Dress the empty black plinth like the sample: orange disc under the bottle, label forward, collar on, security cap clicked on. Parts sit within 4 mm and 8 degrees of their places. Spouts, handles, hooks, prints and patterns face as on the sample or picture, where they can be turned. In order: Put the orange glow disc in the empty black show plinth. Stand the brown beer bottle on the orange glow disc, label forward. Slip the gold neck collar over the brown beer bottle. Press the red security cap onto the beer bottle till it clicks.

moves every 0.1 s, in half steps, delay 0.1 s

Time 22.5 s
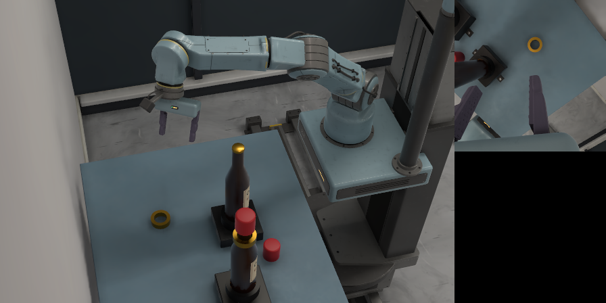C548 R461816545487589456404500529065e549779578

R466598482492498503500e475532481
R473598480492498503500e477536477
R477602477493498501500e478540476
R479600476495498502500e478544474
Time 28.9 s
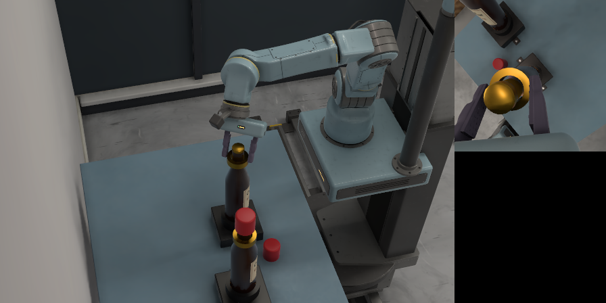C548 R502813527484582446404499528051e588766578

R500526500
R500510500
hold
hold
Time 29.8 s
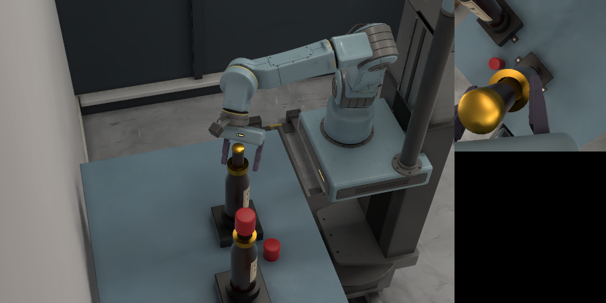C548 R501817527484582446404500528067e587767577

R501474509
R507446516
R509426519
R522422514501504498500
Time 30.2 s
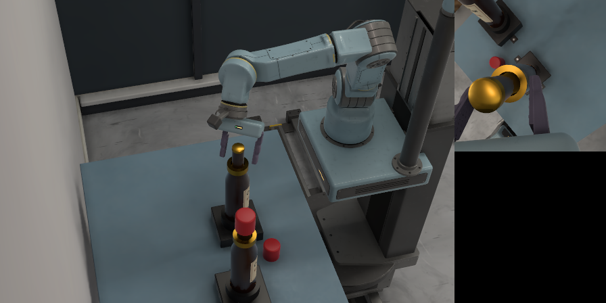C548 R502806530484582446404499527067e588764581

R539432501503508497490e529484525
R562448480504510495500
R575464464506514496500
R577488456506514496500
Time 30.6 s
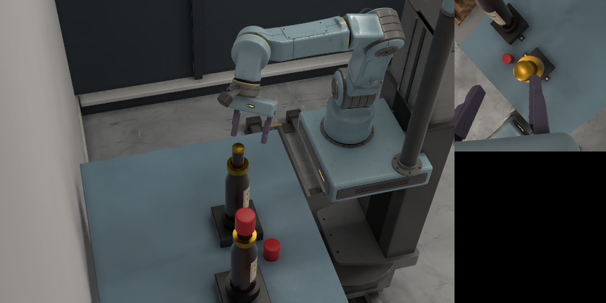C548 R512794528483584449406501533057e597762584

R568510455507514494500
R550542462507518494500
R537570463507518494500
R526590468507520494500e540542451
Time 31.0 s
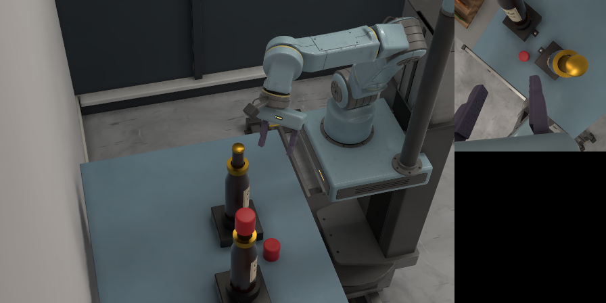C548 R525800519480587455411503545057e609768576

R514598476507522494500e532546448
R508602480509522495500e527554444
R503602482508522497500e521558444
R499604487508522497500
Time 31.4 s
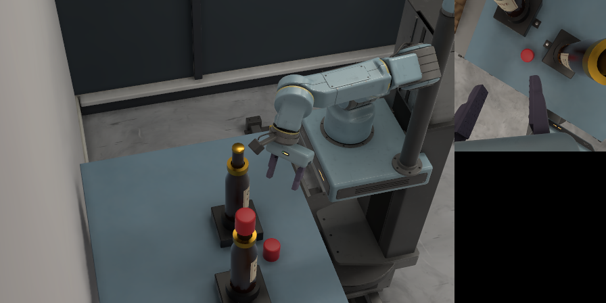C548 R528821514477591464419503559057e615780564

R497604486506520496500
R495604487505520498500
R492604488505518498500
R492596488504516500500
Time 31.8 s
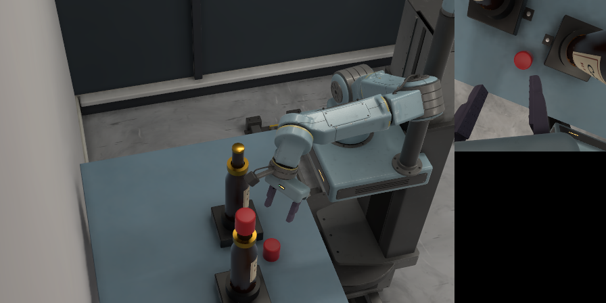C548 R527847511474593473431501572057e617795552

R490586492504512500500
R496562494503508499500
R497540497
R498516499500502500500
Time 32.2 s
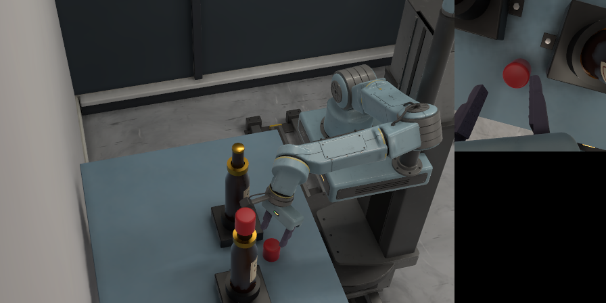C548 R526861510473593477436500577057e617805546

hold
R500500500
hold
R500502500
R500510500
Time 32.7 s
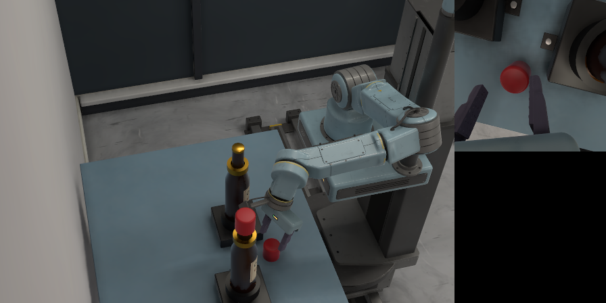C548 R526862510472593477437500577057e617806546

R501520498e499504497
R501534498
R500542500
R500540500
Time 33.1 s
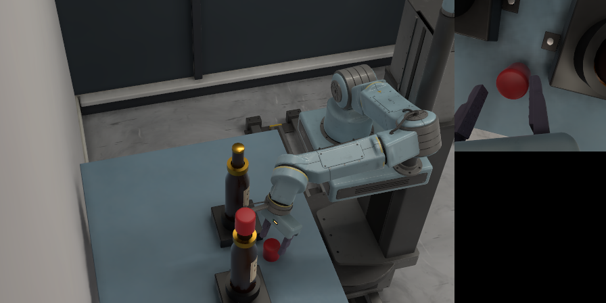C548 R526869509472593478437500577057e617808544

R501526498500500500460
R503510497500500500460
R504502495500500500460
R503500497500500500460
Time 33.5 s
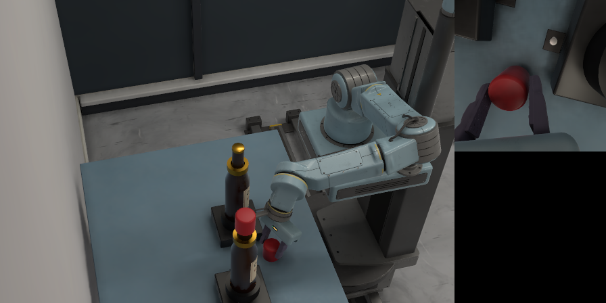C548 R526872509472593478437500577043e617811543

R500500500500500500490
R500500500500500500490
R500500500500500500490
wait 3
R500484500
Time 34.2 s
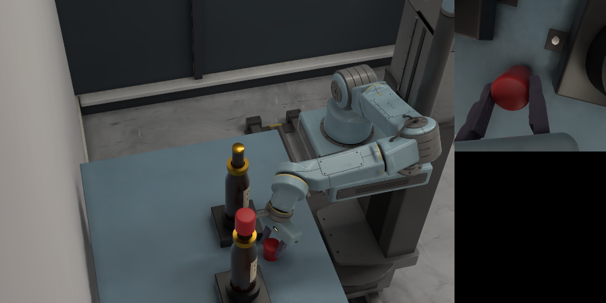C548 R526872509472593478437500577042e618811543

R500466500
R500436500500498500500
R497412501500496500500
R497392503500496500500
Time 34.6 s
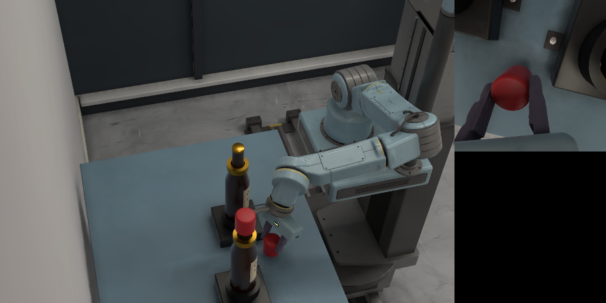C548 R526862509473593477436500577042e617804546

R497388503500496500500
R494386504500496500500
R491386505501494498500e474438537
R491390507501494498500e469440539
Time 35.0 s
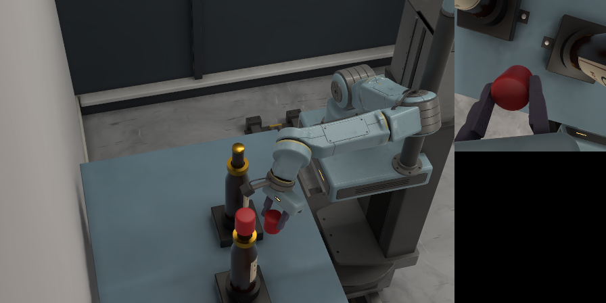C548 R525838509473593476433500574042e613791554

R490386509500494500500
R486388512500494500500
R482392517499494497500
R476394522499494497500
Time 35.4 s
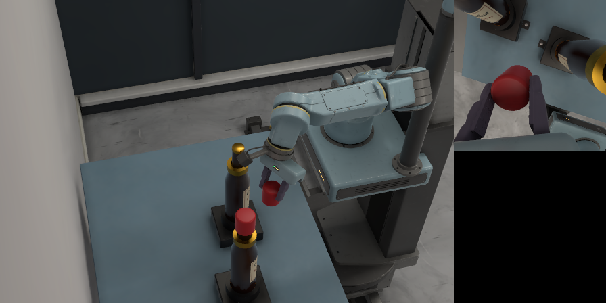C548 R523813511475594475430500571042e605780562

R468402530500494500500
R455416542500494500500
R445430555500494500500
R441450560500494500500
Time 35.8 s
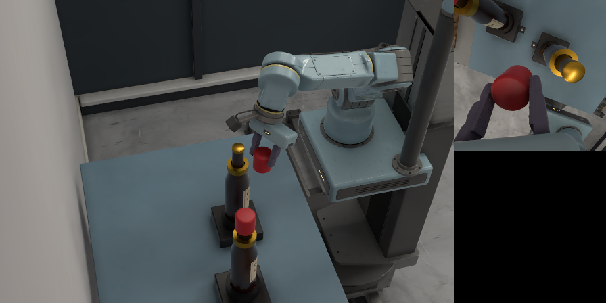C548 R513791521477594474426501567042e592772569

R446472553e451480530
R462498534
R479514519
R495514507
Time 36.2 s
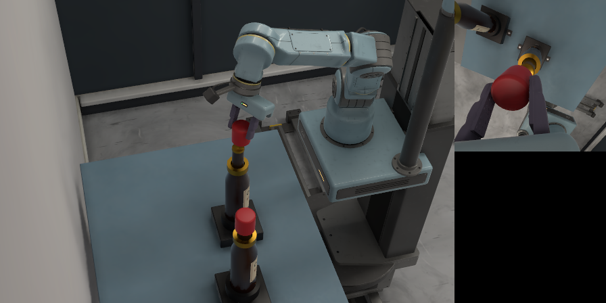C548 R504788529478594473425501566042e586770573

hold
hold
hold
R498510499
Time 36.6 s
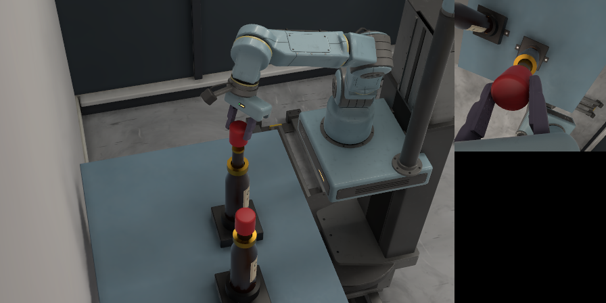C548 R504790529478594473425501566042e586770573

R498520499
R498526499
R500530500
R501534498
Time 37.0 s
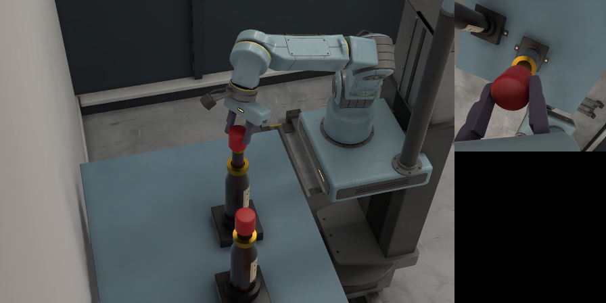C548 R504796529478594473425501566042e588771572

R501538498
R500534500
R500530500
R498524499
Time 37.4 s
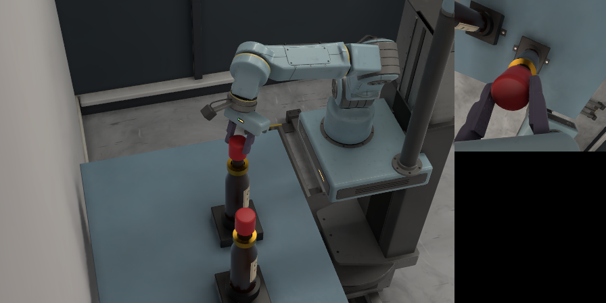C548 R504803529478594473425501566042e590772569

R496522498
R497526497
R495530496
R495530496
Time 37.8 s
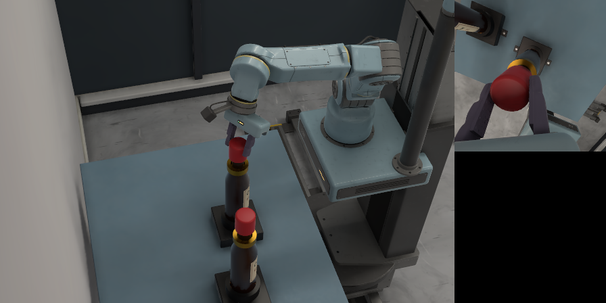C548 R504804529478593472425502566043e591772569

Re502504496
hold
hold
R497514497
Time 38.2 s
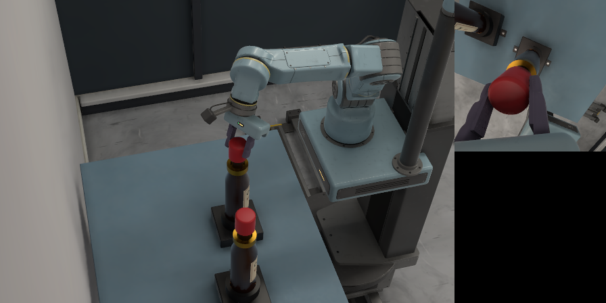C548 R504805529478593472425502566042e591772569

R498508499
R500502500
R500496500
R500492500
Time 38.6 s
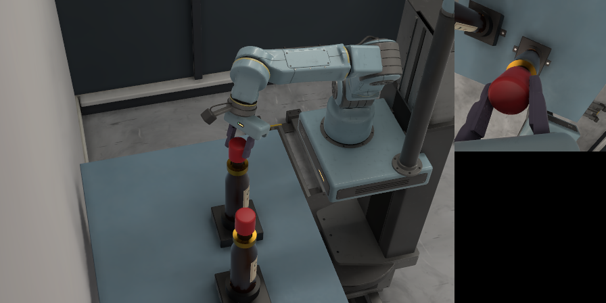C548 R504805529478594473425502566042e591772569

R499490502
hold
hold
hold
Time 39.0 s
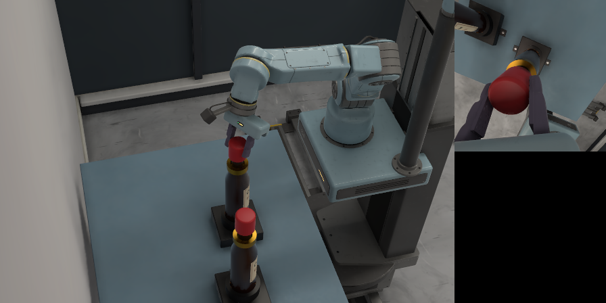C548 R504804529478594473425502566042e590772570

R501492503
R501490503
R501492503
hold
hold
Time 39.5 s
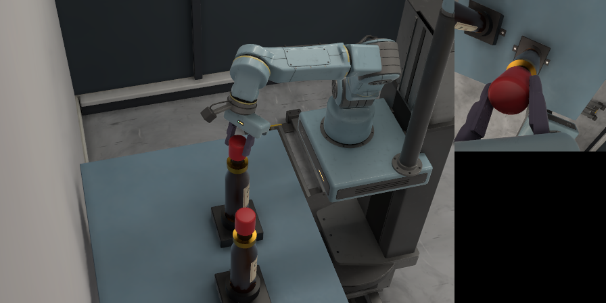C548 R504803529478594473425501566042e590772570

R500506500
R500514500500500500516
hold
R499500502
R497502503
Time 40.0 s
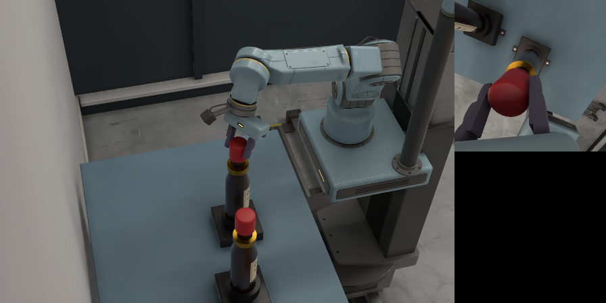C548 R504804529478594473425501566056e591772569

R491502505
R495490507
R501476507
R505456509
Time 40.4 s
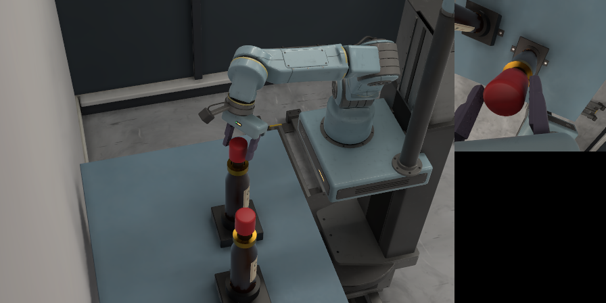C548 R503803530478594473425501566058e590772570

R507440509
R514432519
R524436525
R528448531
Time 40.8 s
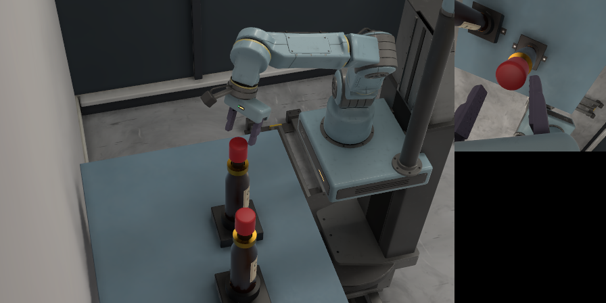C548 R505790533477594473425501566058e589767576

R525464528e518474535
R517484518
hold
hold
